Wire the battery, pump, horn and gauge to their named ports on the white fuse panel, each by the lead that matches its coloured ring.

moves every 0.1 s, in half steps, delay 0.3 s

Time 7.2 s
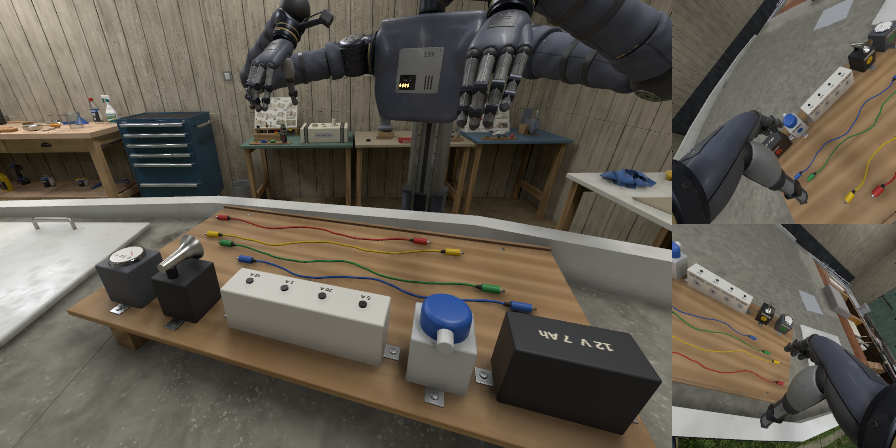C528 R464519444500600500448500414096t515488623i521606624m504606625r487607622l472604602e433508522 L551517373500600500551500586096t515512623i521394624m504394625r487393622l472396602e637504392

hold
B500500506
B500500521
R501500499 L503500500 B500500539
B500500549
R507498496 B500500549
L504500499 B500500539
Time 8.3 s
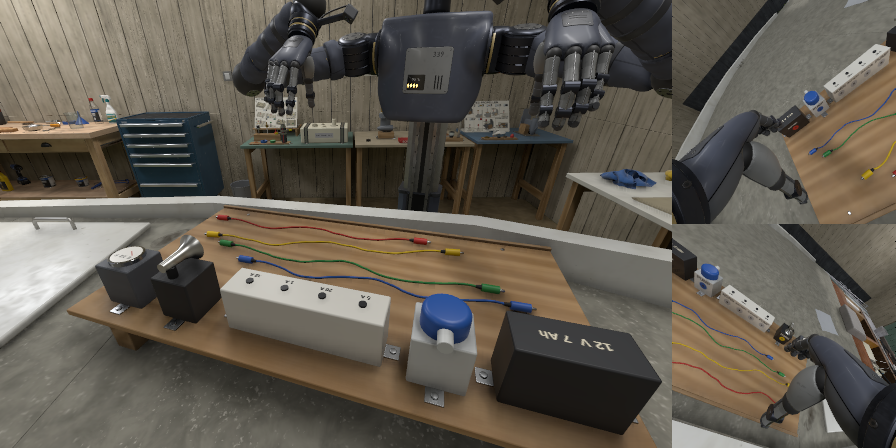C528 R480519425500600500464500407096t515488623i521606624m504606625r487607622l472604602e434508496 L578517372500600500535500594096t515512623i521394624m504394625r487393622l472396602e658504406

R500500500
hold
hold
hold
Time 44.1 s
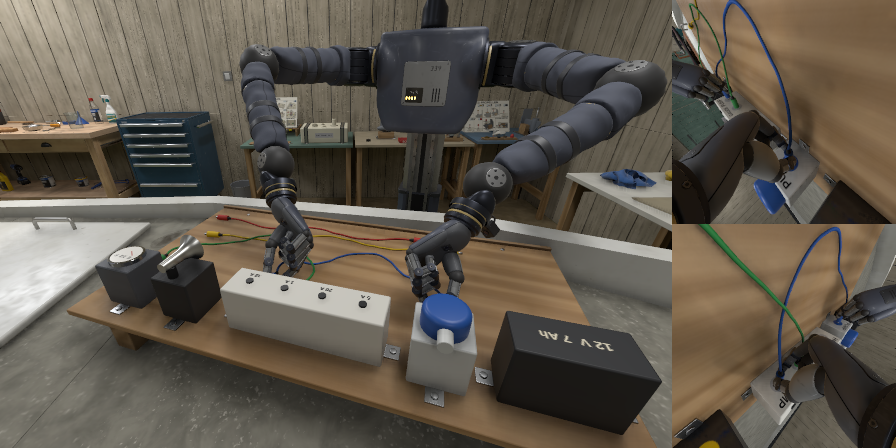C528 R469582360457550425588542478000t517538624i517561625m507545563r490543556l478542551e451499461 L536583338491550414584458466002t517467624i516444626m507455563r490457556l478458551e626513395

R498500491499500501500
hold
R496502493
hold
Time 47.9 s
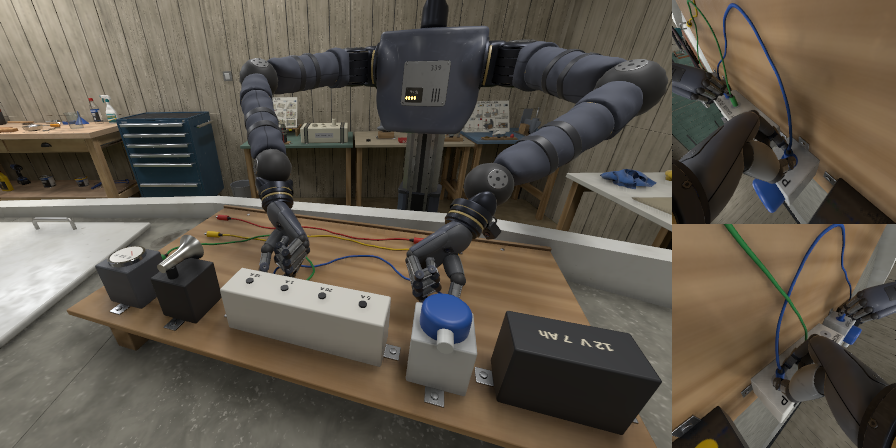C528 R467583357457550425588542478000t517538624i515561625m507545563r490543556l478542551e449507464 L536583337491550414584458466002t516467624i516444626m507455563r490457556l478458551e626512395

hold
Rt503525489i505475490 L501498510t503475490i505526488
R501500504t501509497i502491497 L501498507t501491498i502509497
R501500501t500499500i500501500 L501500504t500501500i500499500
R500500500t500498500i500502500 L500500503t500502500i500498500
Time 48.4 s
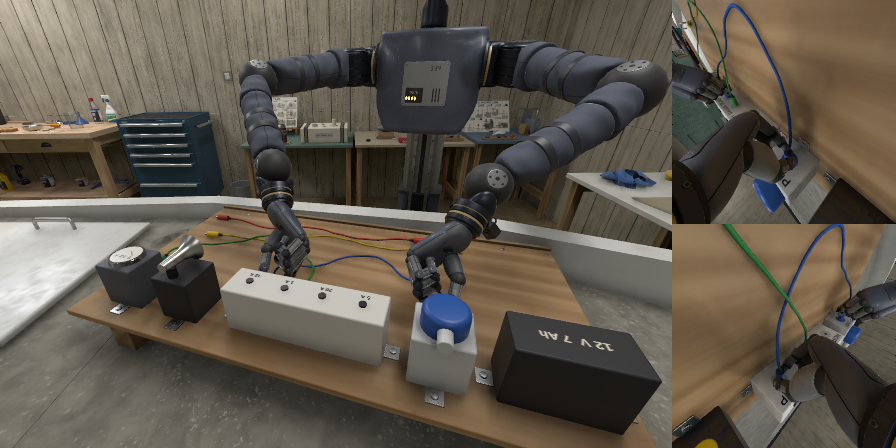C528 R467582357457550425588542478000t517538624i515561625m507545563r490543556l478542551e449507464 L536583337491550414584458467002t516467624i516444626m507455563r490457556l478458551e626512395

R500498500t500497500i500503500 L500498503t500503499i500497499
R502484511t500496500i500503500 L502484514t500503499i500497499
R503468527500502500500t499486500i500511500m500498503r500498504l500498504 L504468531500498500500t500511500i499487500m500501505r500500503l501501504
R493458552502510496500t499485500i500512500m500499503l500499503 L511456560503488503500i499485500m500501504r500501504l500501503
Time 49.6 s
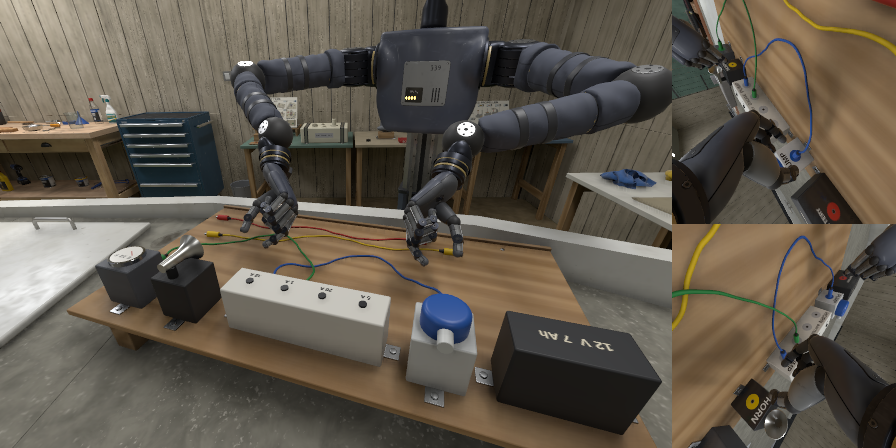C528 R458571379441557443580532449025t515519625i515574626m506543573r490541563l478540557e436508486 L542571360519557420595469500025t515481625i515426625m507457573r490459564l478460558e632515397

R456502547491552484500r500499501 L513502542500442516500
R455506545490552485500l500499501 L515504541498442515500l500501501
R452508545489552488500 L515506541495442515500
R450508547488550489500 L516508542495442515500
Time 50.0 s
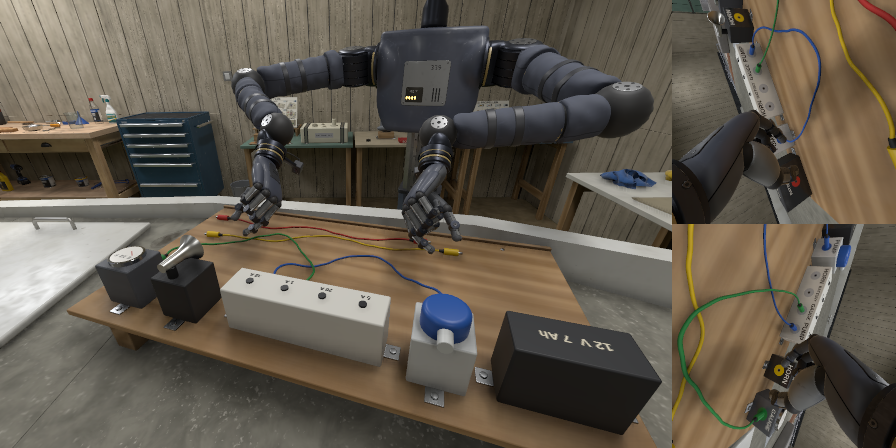C528 R448570390431564467557520420025t515519625i515574626m506544574r490541565l479540559e434513494 L546571370543564436589481541025t515481625i515425625m507457574r490460566l479460559e625522397

R450510549486550491500 L517510544494444514500e454520509
R453514550488546492500 L516514548495448512500e444444485
R453516547489540494500 L517514546494452511500e431390476
R462514539493526495500 L519512537494462505500e440406486
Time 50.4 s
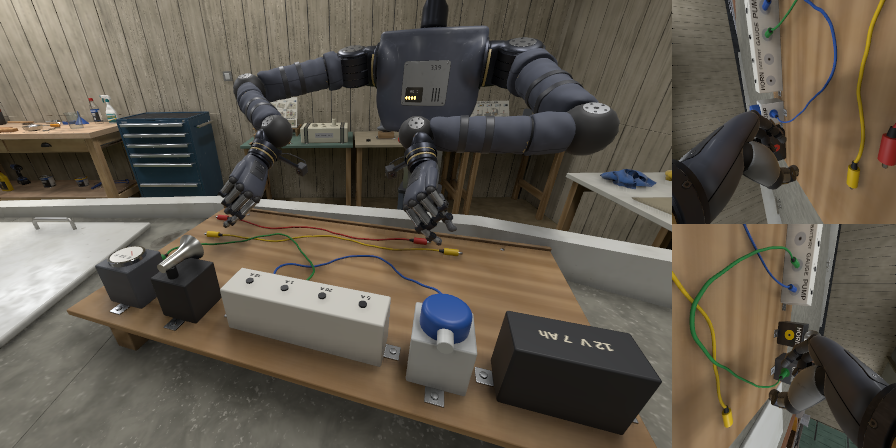C528 R435572403429570491518506402025t515519625i515574626m506544574r490540566l478539560e432517502 L550573381559570461560494579025t515481625i515425625m507457574r490460566l479461560e613531400

R474512528496512498500 L515512526497478503500e460448498
R489506515500506500500 L510508515499490501500e482478500
L505502506
R504498499500500500500
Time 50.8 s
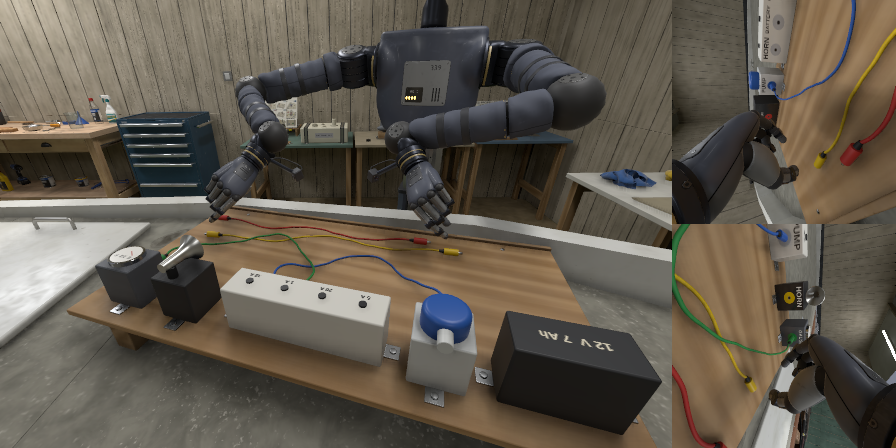C528 R427575412432573504494499400025t515519625i515574626m506544574r490540566l478539560e432517507 L553575390564573475535501594025t515481625i515425625m507457574r490460566l479461560e603515397

R501500499
R499502501t500503500i500496500 L500502500501500499500t500497500i500502500
R496520501502500511500t500506500i500494500 L501518501498500489500t500494500i500504500e476498506
R494540500504500526500i500494500 L506540500494500476500i500504500e448502514
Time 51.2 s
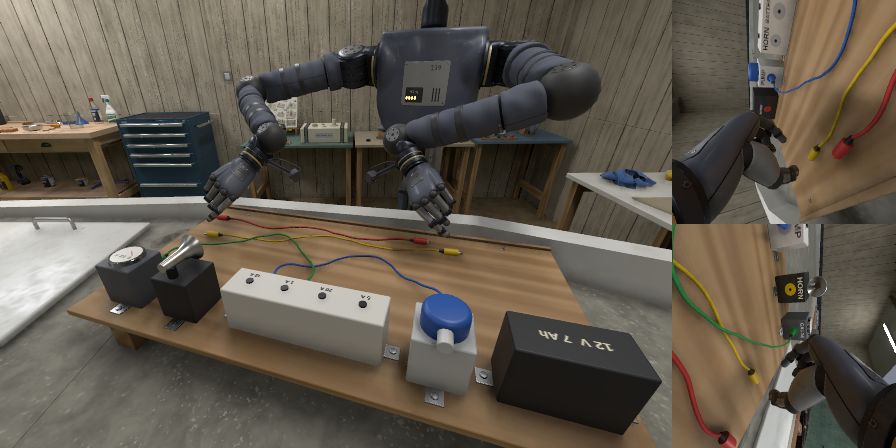C528 R426576414432573505491499400025t515519625i515574626m506544574r490540566l478539560e432517508 L555576392564573477531502595025t515481625i515425625m507457574r490460566l479461560e600512397

R496552498504500531500t500505500i500494500 L504552499492500470500t500495500i500504500e442516519
R496556498504500529500t500504500i500494500 L503556497493500471500t500495500i500504500e443526524
R497548500504500520500t499504500i500494500 L503546497496500480500t500495500i500504500e461524519
R499532501502500511500t499505500i500493500 L503530500496500490500t500495500i500504500
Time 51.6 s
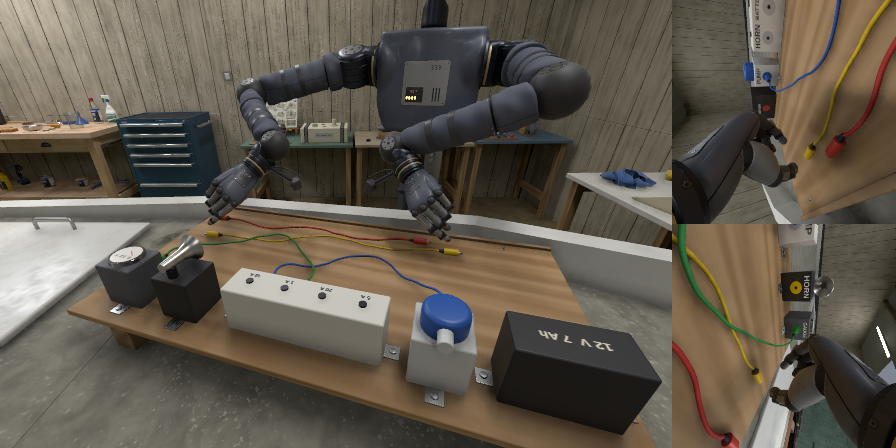C528 R424582415423564506491499400017t516524625i515568626m507544574r490540566l478539560e434522504 L556582392573564476531501595017t515475625i515429625m507457574r490460566l479461560e592514400

R501518501t499505500i500493500 L503518503t500495500i500504500
R501508501t500505500i501493500 L501510501t500495500i500504500
R500504500t500505500i501493500 Lt500495500i500505500
Rt501503499i501495498 Lt500495500i500505500
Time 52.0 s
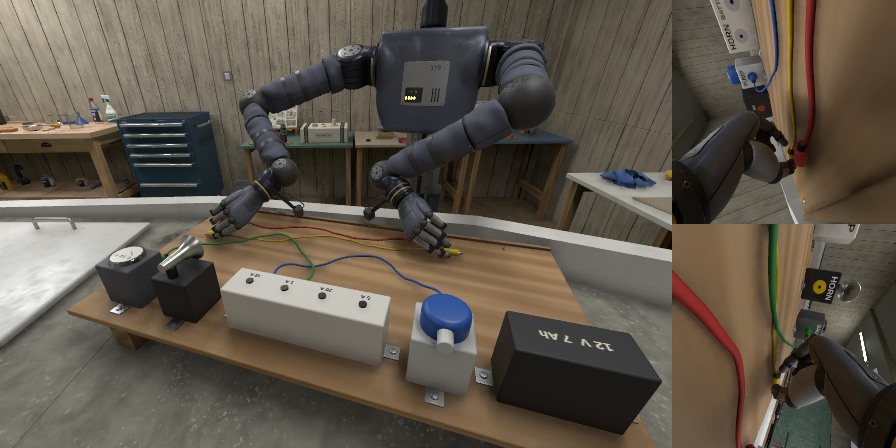C528 R423591415416553508491500400008t515529625i515561626m507544574r490540566l478539560e436527500 L557590392581553474531500595009t515469625i515434625m507457574r490460566l479461560e586518403

R500502500500500500500t501509497i502490496m500500499r500501499l501500498 Lt500494500i500505500
Rt502515495i503485493m500500497r500500497 Lt501497499i501503499
Rt502517494i503483493l501500497 L501502499t501492497i501508497m500500499r500499499l500499499
Rt502516495i503482493m500500497r500500497 Lt502486495i502514495m500500497r500500497l501500497
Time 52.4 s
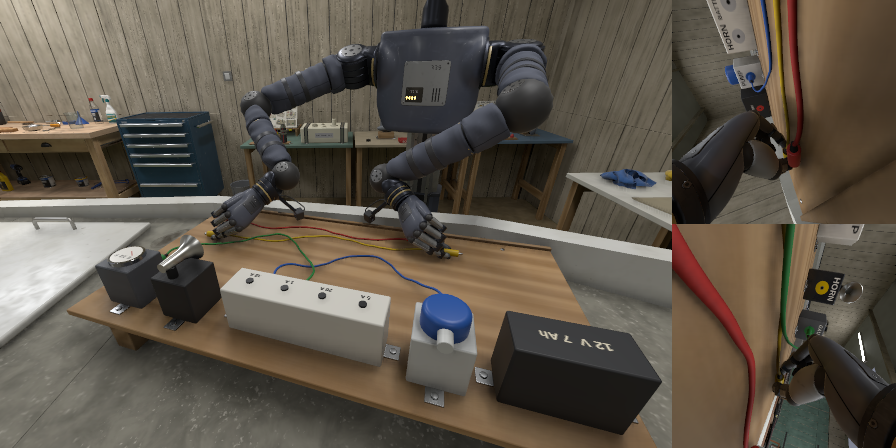C528 R423591415415553508491500400004t515531625i516557627m507544574r490540566l478539560e436528500 L557591392581553474531500595003t514465625i515437626m507457574r490460566l479461560e586519403

Rm500500497r500500497l501500497 Lt502484494i503517494l501500497
R500502500m500500497r500500497 Lm500500497r500500497l501499497
Rm500500497r500500497l500501498 L500500500m500500497r500500497l501499497
R502488496m500500497r500500497l500500498 L496486493t502486495m500500497r500500497
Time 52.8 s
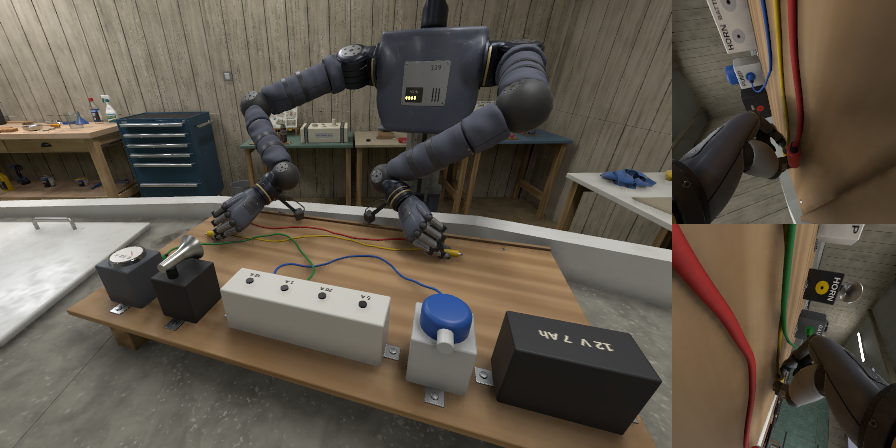C528 R423591414415553507491500400003t515533624i516557626m507544571r490540562l479539557e436528500 L557591392581553474531500595001t515463624i515438625m507456572r490460564l479461558e586519403

R502470490e496484496 L488468484t501488496i502515496m500500497r500500497l500500498
R507452478503490500500t501512497i502487496m500500497r500501498l500501498e492470497 L473452470504514499500t501492497i501510497m500500497r500500497l500500498
R517444468507476499500t501507498i501492497m500500497 L459446459509530498500t501494498i501507498m500500497l500500498
R523452466513464499500m500501498 L456454459510542496500t501493498i501508498m500500497r500499498l500499498
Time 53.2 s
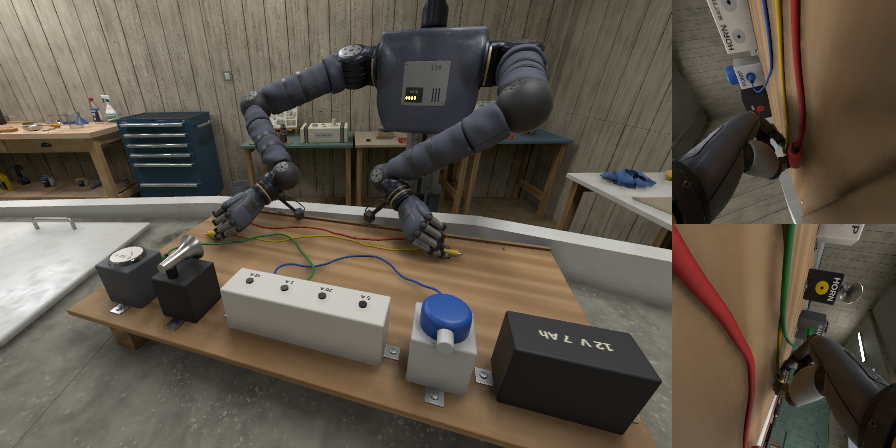C528 R424589414415553508491500400003t515532624i516556626m507544567r490540559l479539554e435526500 L556589391581553474531500595000t515463624i516439625m507456568r490460561l479460555e586516402

R523466469514456501500t501509497r499502499l500501499 L457466466512550495500t501490497i501509497
R521478473514452501500t502511497i502490497 L461478471512556492500t502488496i502511496m500499498
R521484473513450502500t502513496i502488496m500500499l500501499 L462484472510556491500t502487496i502512496r499499499l500499499e541484485
R519486473514450504500t502514496i502486495r500501499 L463488474510556491500t502485495i502513495e559514482
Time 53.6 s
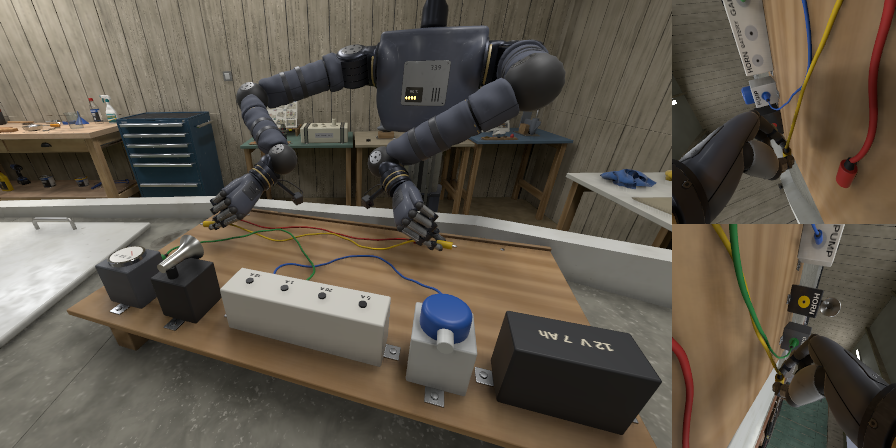C528 R427579406415553494512507401004t515531624i516556625m507545564r490541558l479540552e433519502 L547579382574553458553493584002t515464624i515439626m507456565r491460558l479459552e588505400

R519490473514452506500t502515495i502485494 L466492471510556491500t502484495i503515495r499499499e568526483
R520492471512452508500t502517495i503484494 L468496470509556489500r500499499e560516487
R519496473514452506500 L468496470506556486500i502515495r500498499e543496491
R516498473512452508500 L463496471504556486500e532476493
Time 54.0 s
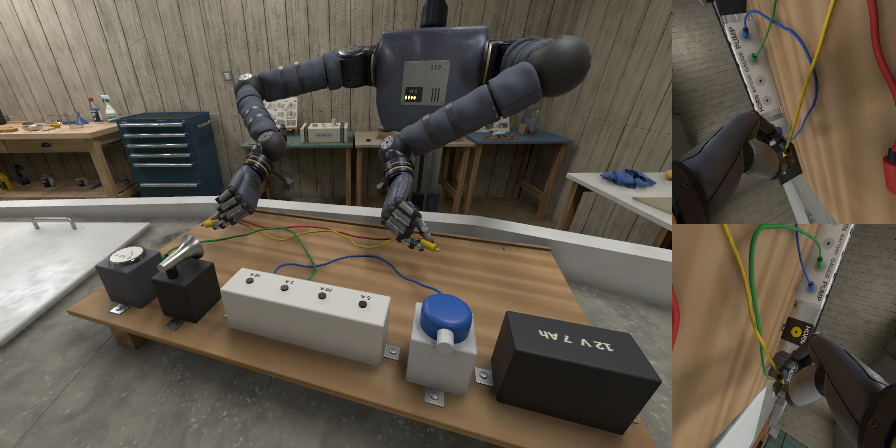C528 R432575399421553468547518414004t515532624i516556626m507545563r490543556l478542551e432513504 L537575375554553435582482554001t515464624i515439625m507455563r490459557l478458551e599505396

R517502471511450509500 L463500471504556486500e524474494
R517502468509452510500e503466479 L465502467502554487500e520474498
R518502466508454512500 L467504465502552487500
R515508468507464507500e528404419 L471506470502542490500
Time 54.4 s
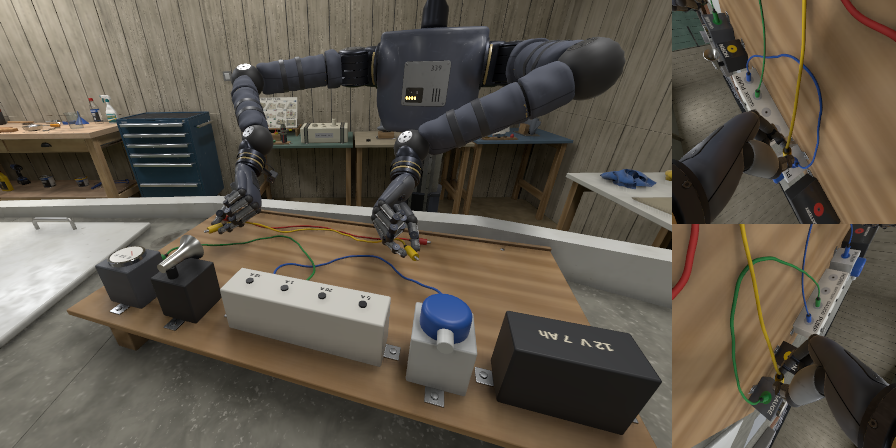C528 R437575392434552446573530439003t515532624i517557626m507545563r490543556l478542551e432506500 L528575368528551419594470514001t515463624i515439625m507455563r490457556l478458551e606501395

R505500472502476506500t503514495i502485494e538406416 L477504475500530494500
R501502477501484507500t503513496i502486495e532446437 L481508479500522494500
R504506480502484506500t502511497i501488496e524478455 L481506482499518496500t501487496i502513496
R505508482504484504500t501507498i500492497e516496470 L480504483499518496500t501493498i501508498m500500499
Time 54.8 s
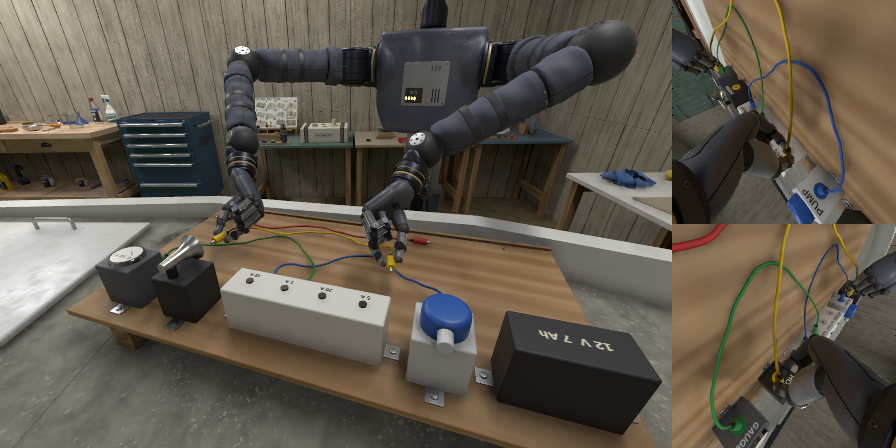C528 R441576385448551431585537463003t515533624i517557626m507545563r490543556l478542551e434495490 L521575361505551414591462483001t515463624i515439625m507455563r490457556l478458551e607498395

R504512480505486503500i501492497e511510474 L480506480500514497500t501494498i501507498m499500500
R503514479t501508498m500500501r500500501l500500501e511512474 L482510476500508500500r500500501e486512502
R503508482e508508482 L488508484500504500500m500500501l500500501e493516501
Re503504492 L498504494m500500501r500501501
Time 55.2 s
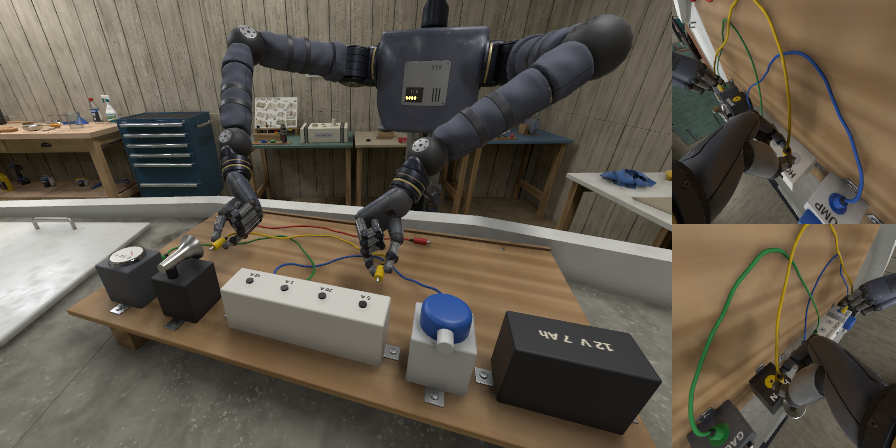C528 R442576379456550425588542476004t515532624i516557626m507545563r490543556l478542551e440489478 L515577356493550414585458468002t515463624i515438626m507455563r490457556l478458551e603496396

hold
hold
hold
R500500500
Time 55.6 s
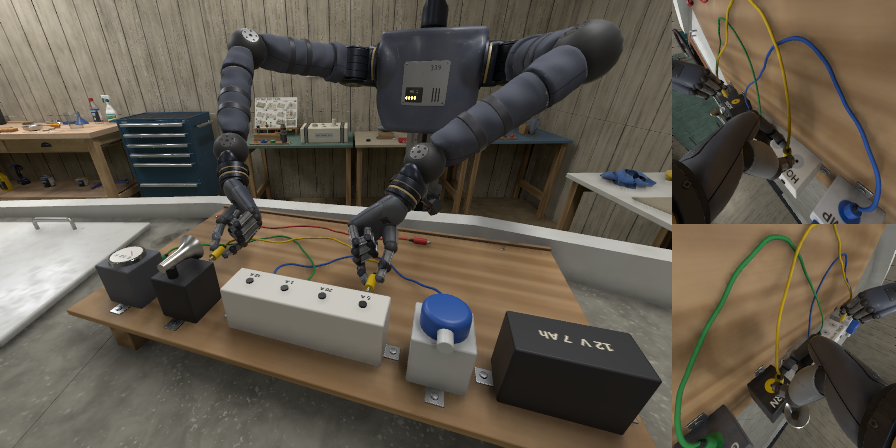C528 R442578376457551425588542478004t515532624i516557626m507545564r490543557l478542552e442490476 L513578353490550414584458466002t515464624i515439625m507455563r490457557l478458552e602497396

hold
R500504497t501511497i501489497 L500504497t501490497i502510497
R498512491t502514496i502487495 L499512493t501487496i502513496
R497520487i502486495m500500499r500500499l501500499 L498518489r500499499l500500499e499526499
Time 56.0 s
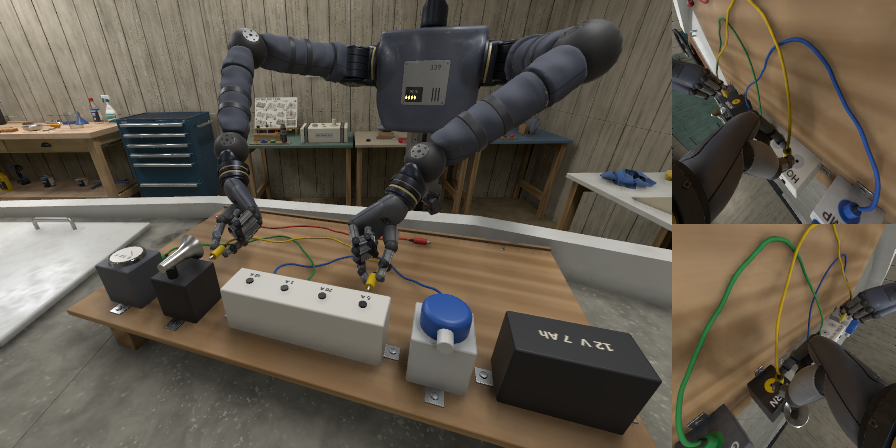C528 R442578377457551425588542478004t515532624i516557626m507545564r490543557l478542552e442490476 L513578353490550414584458466002t515464624i515439625m506455564r490458557l478458552e602498396

R495522483 L498520483m500500499
R497518481 L498516480
R497510484 L497508484e497522500
R495502488 L497502487e503518500
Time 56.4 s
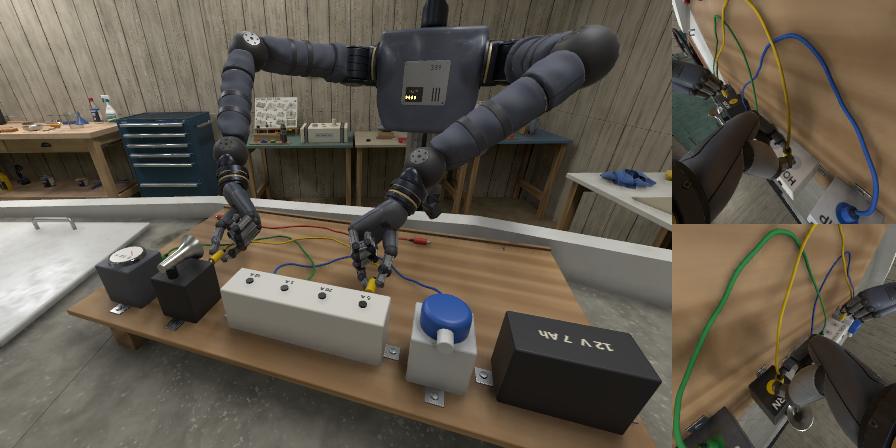C528 R441581374457551425588542478004t515532624i516556626m507545564r490543557l478542551e443494473 L513581351491550414584458466001t515463624i515439625m506455564r490457557l478458552e602502396

R497498487 L497500487e499510501
R495498486 L494498487e496510501
R494500487 L497500487e494512500
R495500488t501515496i502485495 L495500488t501486495i502514495e499508501
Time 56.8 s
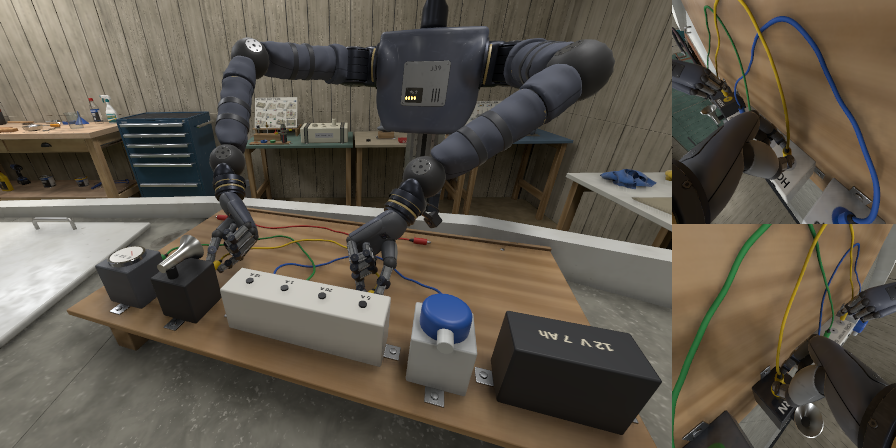C528 R440583371457551425588542478004t516532624i516556626m507545563r490543556l479542551e445495470 L512583347491550414584458466001t515464624i515439625m506455563r490457556l478458551e601505396

R496498490t501518494i503483493 Lt501483494i503517494
R498500491499500501500t501521493i504479492 Lt501481492i504520492
R496502493t501523491i504476489 Lt501478491i504522491
Rt502526490i505474488 Lt501476490i504525489
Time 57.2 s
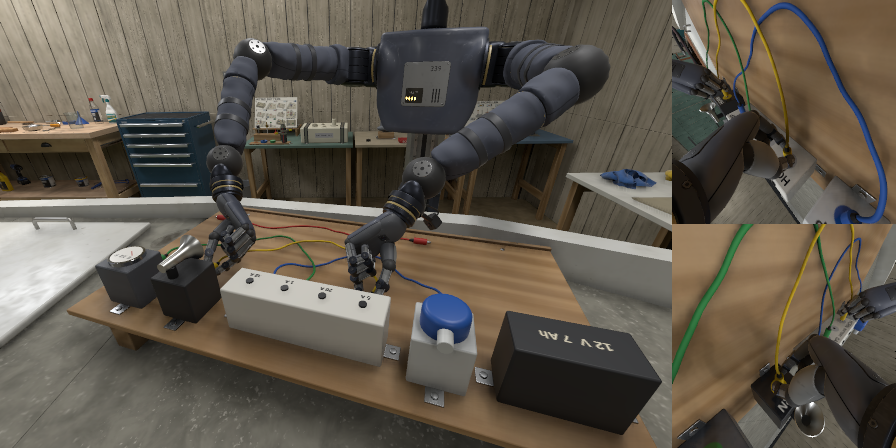C528 R440583369457551425588542478003t516532624i516557626m507545563r490543556l479542551e446496468 L511582346490550414584458466001t516463624i515439625m506455563r490457556l478458551e601507396

Rt502528488i506472486 Lt501474488i504527487
hold
hold
R493500483t502530487i506469484 L499504490t501472487i506529486
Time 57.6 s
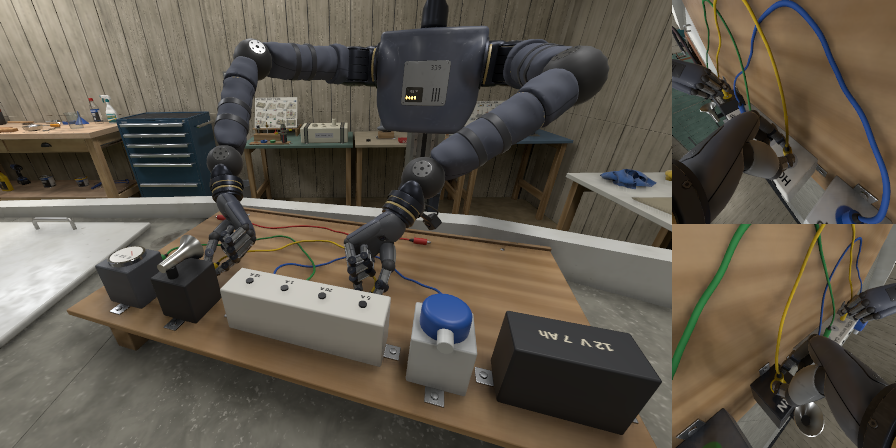C528 R440583369457550425588542478003t516533624i517556626m507545563r490543556l479542551e446496468 L511583346490550414584458466000t517463624i516439625m506455563r490457556l478458551e601507396

R489500472t503532486i507468482 L499506487t501470486i506531485e497512500
R488498471i507467482 L498506486t501469485i506532484e500516500
R489500472t503532485 Le500510500
Re503512495 L497506484
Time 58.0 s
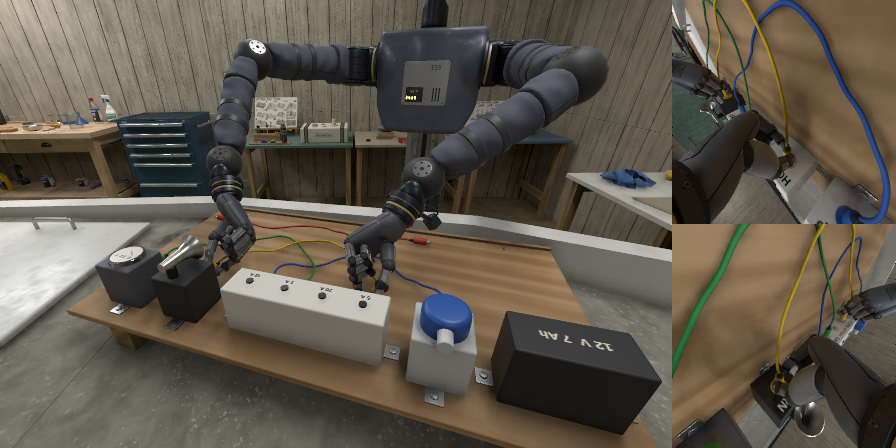C528 R439583368457550425588542478002t516533624i516556626m507545563r490543556l479542551e446496468 L511583346490550414584458466000t517463624i516439625m506455563r490457556l478458551e601507396

R490502480 L497506481
R491504487 L496504474
R495504491 L496502469
R495504491 L498502470
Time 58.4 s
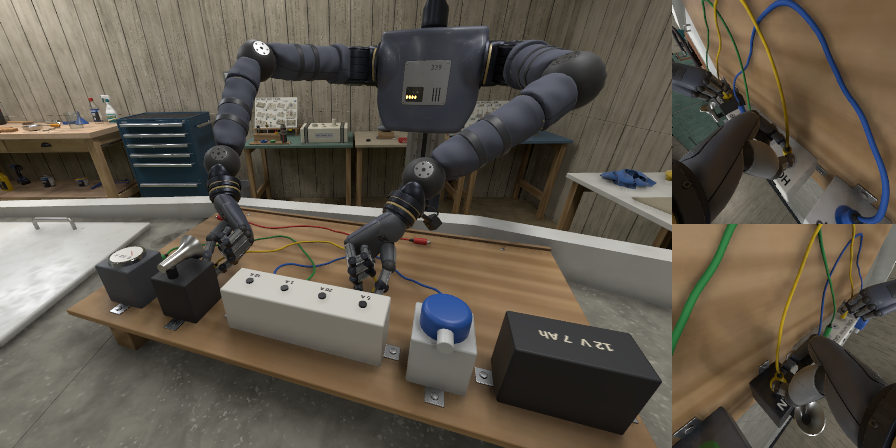C528 R439583367457551425588542478002t517533624i516556626m507545563r490543556l479542551e447498467 L511583346490550414584458466000t517462624i516439625m506455563r490457556l478458551e601509396

R495506491 L499502472t502469484i505531484
hold
hold
hold
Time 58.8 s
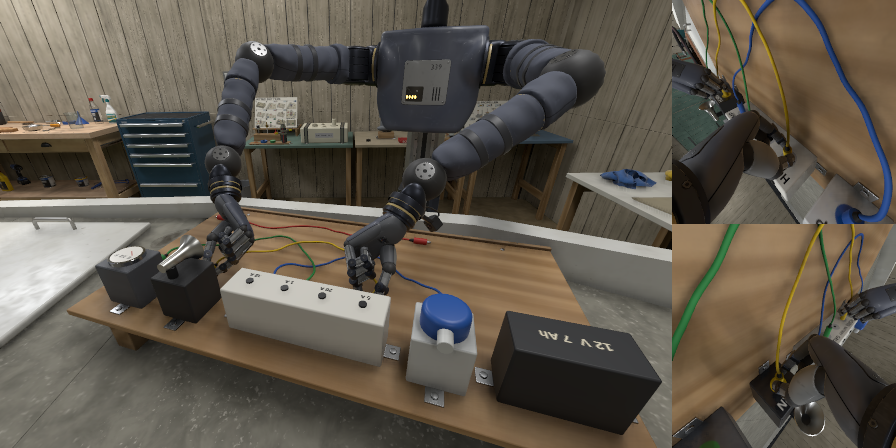C528 R439583368457550425588543478002t516533624i516556626m507545563r490543556l479542551e446498467 L511583344490551414584458465000t517462624i517439625m506455563r490457556l478458551e600508397

R499504496 L499502487
R501502501 L501500499
R502500506t503530487i506470484r500501499 L501500504
R504500507t502522492i504478490m500501499l500500499 L501498510
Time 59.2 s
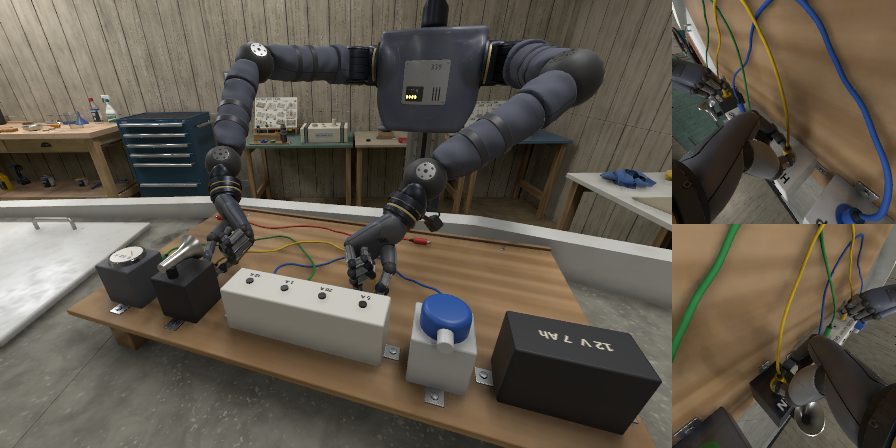C528 R439583368457550425588543478002t516533624i516556626m507545563r490543556l479542551e446498468 L511583344490550414584458466000t517462623i517439625m506455563r490457556l478458551e600508396

Rt502517495i503482493 L501498510
Rt503521493i504479491 L501498510t503471487i505528487r500500499
R502498506t504525491i505476489 Lt504468485i505531485
Rt504528488i505473486m500499500l500500501
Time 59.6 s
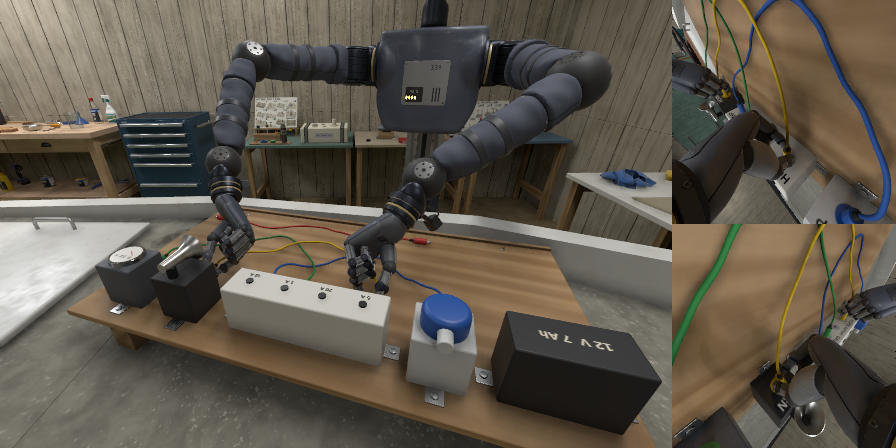C528 R439583368457550425588543478003t515532624i516556626m507546562r490543556l478542550e445497469 L511583345491550414584458466000t516462624i516439625m506455563r490457556l478458551e602508396

Rt503522492i504478490 Lt503475489i504524489
R503500503t501508498i501492498m499500500l501500500 L500498506t501492497i501509497
R501500501t500499500i499501500m500501500l500500499 L498500504t500501500i498500500
R500500500t500498500i499502500 L497502503t500503500i496498500
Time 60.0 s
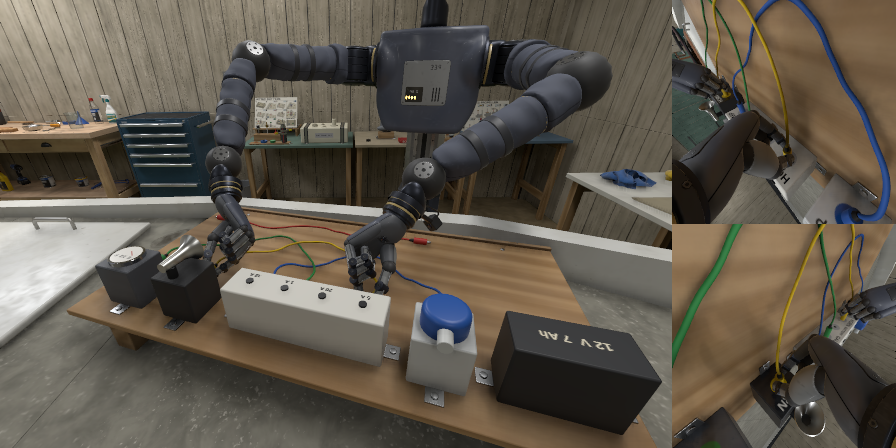C528 R439583368456550425588543478003t516533624i517556626m507545562r490543556l478542551e445497469 L511583345491550414584458466000t516462624i518439626m506455563r490457556l478458551e602508396

R500498500t500496500i499503500 L499498501t500503500i498497500
R505484512t500496500i499503500 L502484514t500503499i499496499
R508468530t500489500i499513499m500500502r500498504l500499503 L508468533500498500500t500514500i499489500m500501505r500503503l501502504
R506454558502510496500t500489500i500515499m500499504l501498507 L518456559503486503500t500514500m500501504r500502506l500501503
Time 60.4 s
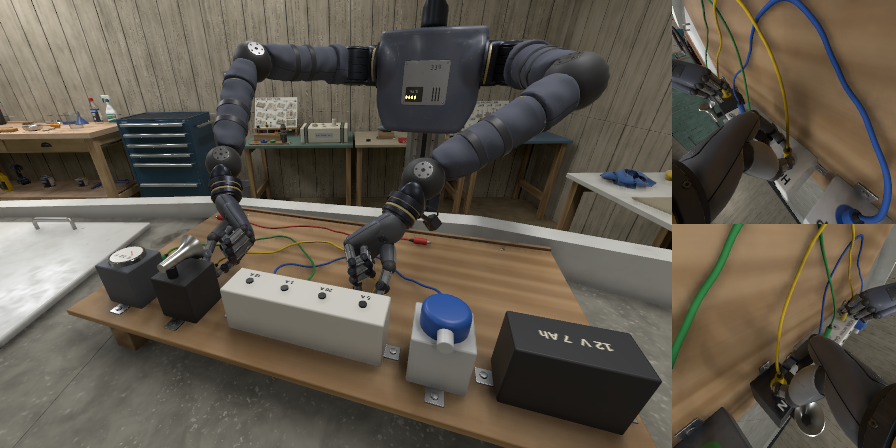C528 R439583368457550425588543478007t515530625i516559626m507546562r490543555l478542550e445497469 L511583345490550414584458466004t515466624i516437626m506455563r490457556l478458551e602509396

R502452581501522492500t500493500i500512499m499499506r500498507 L526452578505476506500m500502508r500501505l501502506
R498462576499532490500i500505500m499497508l501499503 L527462572507466507500m500500506r500500503l500500503
R492478563501538489500m500498507r500500502l500500502 L522478558508460509500m500500506r500500502l500500503
R490490555501542486500m500499505r500500502l500500502e478498557 L520490549508456512500r500500502l500500502e490510501
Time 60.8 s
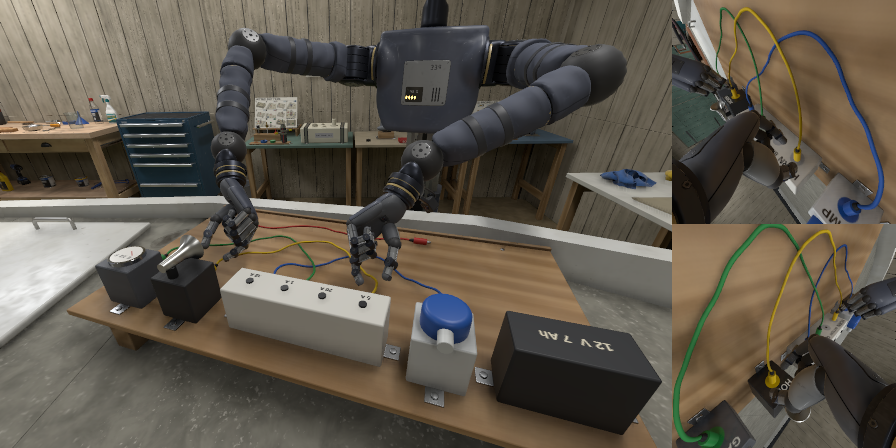C528 R440576377454551428587541473024t515520625i515572626m507545565r490542559l478540554e442490475 L514576354495552414587460471021t515478624i515427626m506456567r490459560l478460554e606506395

R487494554498548483500r500499503e472524571 L521494548508450512500r500500502
R485494559498552483500l501500502e470548578 L521494551506446513500r500500502
R485494561495554483500e474564576 L522496552506444516500r500500502l501500501
R482496561494554484500e482562567 L524498551503442516500r500500502
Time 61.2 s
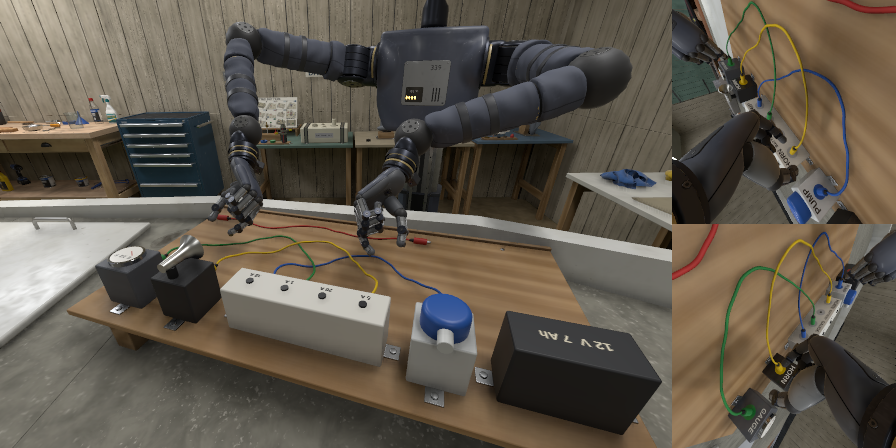C528 R438571394438557447577531443025t515519625i515575626m506543573r490541564l478539558e434487494 L521571369521558421595469502024t515480624i515426626m506457574r490459563l478460558e608508395

R480498555492554485500 L526500547500442516500
R480502553491556487500 L526504544499442517500r500501501
R481504554489556488500 L527508543499442517500
R480506555488554489500 L529506544496442517500
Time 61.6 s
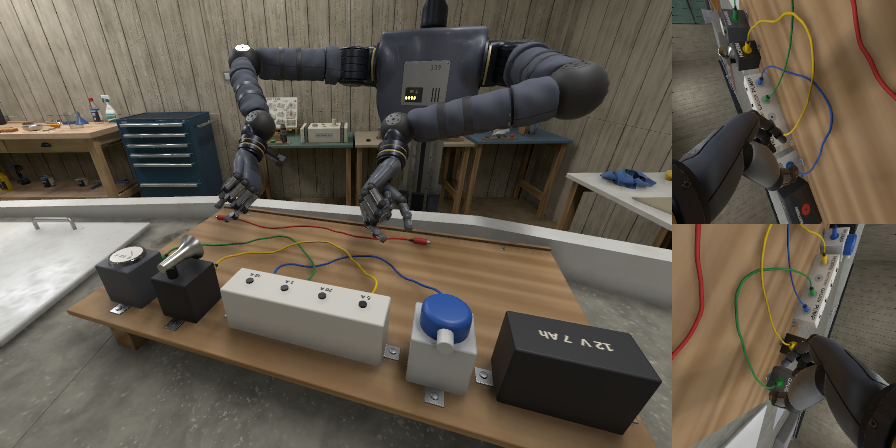C528 R433571408429565472550519415025t515519625i515575626m506543574r490540566l479539559e430499508 L527570381544564437589481542024t515481624i515426626m506457574r490459565l479460559e601514397

R478508560486554491500 L528508547494442514500
R478510562485554492500 L527512554494444514500e452492513
R476514564486552494500 L529516557494448511500e437426505
R478516560490542495500 L531514547492456509500e437414508
